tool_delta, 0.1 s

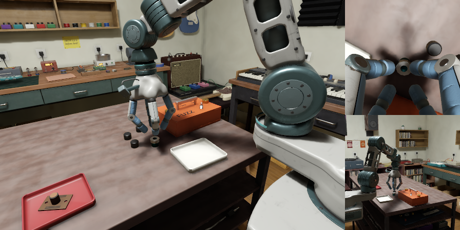R -65 273 537, 7 100 -5, -24 7 97, 37, tips 0 -28 157, 28 0 157, 0 28 157, -28 0 157. Base. Camera 1222, -1 41 91, 100 3 0

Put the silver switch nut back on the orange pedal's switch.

R501502525500500500501t500500500i500500500m500500500r500500500 B500500500
